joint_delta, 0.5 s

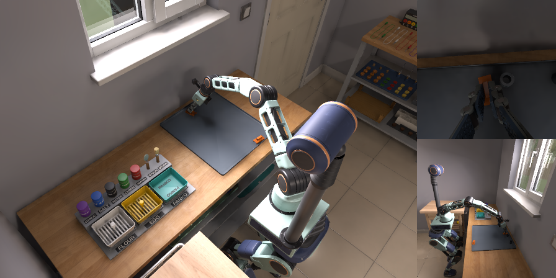R joints 29 60 22 62 -9 37 -26, 763 -179 47, 43 8 -90, 18 -98 0, 11. Torso joints 309. Base. Camera -187 792 1364, 42 -50 -76, -74 -67 4

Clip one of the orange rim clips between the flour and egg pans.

R483392500571511528543489 B500500500
